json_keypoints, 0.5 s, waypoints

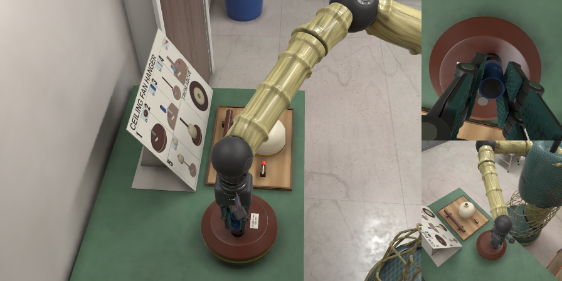R 558 438 149, 0 0 -100, 89 46 0, 24. Camera 176 955 1181, 42 -50 -76, -82 -57 -8
{"arm": {"points": [557.8, 437.5, 269.1, 538.3, 427.6, 149.2, 576.9, 447.6, 149.1]}}

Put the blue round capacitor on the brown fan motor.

{"arm": {"points": [556.3, 436.3, 261.1, 547.1, 431.7, 141.1, 565.0, 441.0, 141.1]}}
